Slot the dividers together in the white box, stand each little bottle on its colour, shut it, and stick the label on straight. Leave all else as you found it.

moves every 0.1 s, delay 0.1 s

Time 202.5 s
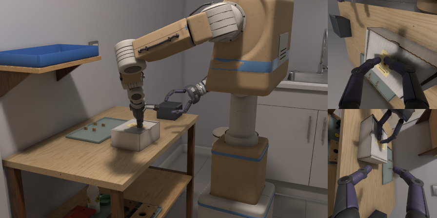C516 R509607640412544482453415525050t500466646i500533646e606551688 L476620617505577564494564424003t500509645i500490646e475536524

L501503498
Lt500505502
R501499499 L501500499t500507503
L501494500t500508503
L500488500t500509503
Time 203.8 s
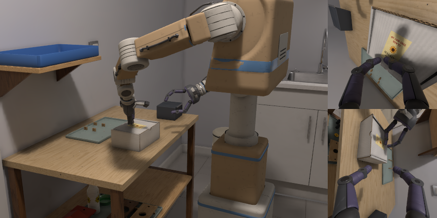C516 R508607640412544482453415525050t500466646i500533646e606551688 L465618623505577564494564423004t500511646i500490646e477535532

L501506495
Lt500505502
L501502497t500507503
Lt500508503
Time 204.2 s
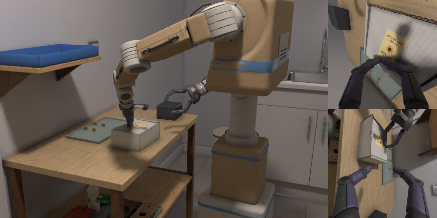C516 R509607640412544482453415525050t500466646i500533646e606551688 L465621622505576564494564424000t500505644i500490646e478537532

Lt500509504
Lt500511504
Lt500512504
Lt500513505
Lt500513505
L501498497t500514505
L501493497t500522504i500494500e497492500
L500487496t500535502i500482500
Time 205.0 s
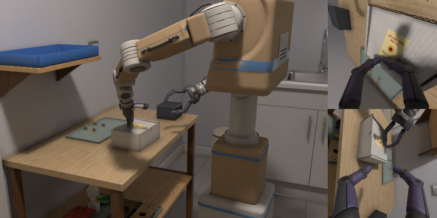C516 R508607640412544482453415525050t500466646i500533646e606551688 L465620622505576564494565424004t500510645i500489646e478536532

L500483493t500540499i500478500
L500483483t500533497
L500484472t500522497
L499485462t500509498i500497500
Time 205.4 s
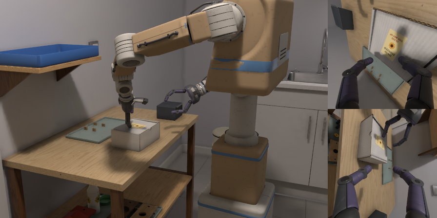C516 R508607640412544482453415525050t500466646i500533646e606551688 L464613618504577564494564423065t500550645i500469646e474531527

L499485454t500487502
L500485450t500481502e490484454
L501487452t500483501
L500489461t500491500
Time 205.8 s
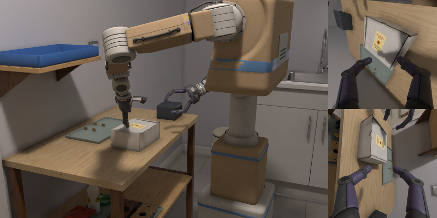C516 R508606640412544482453415525050t500466646i500533646e606551688 L463607599504577564494564424056t500540646i500467646e468525508

L500492472
L501496486
L501498495
hold
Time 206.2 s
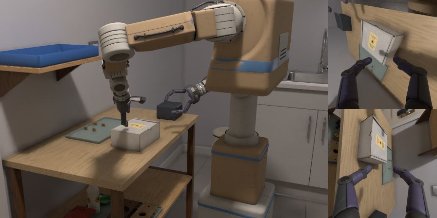C516 R508607640412544482453415525050t500466646i500533646e606551688 L463605588505577564494564424050t500534646i500467646e468522496

hold
hold
hold
hold
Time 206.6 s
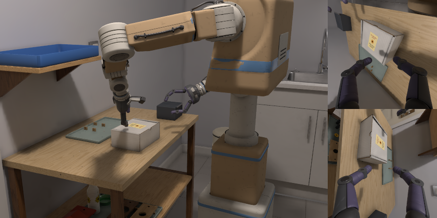C516 R508607640412544482453415525050t500466646i500533646e606551688 L463605588505577564494564424050t500534646i500467646e468522496

hold
hold
hold
hold
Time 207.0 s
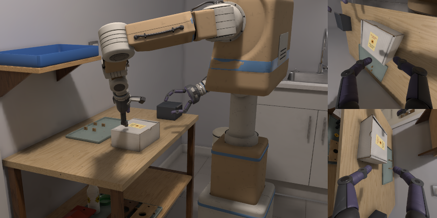C516 R508607640412544482453415525050t500466646i500533646e606551688 L463605589505577564494564424050t500534646i500467646e468522496

done
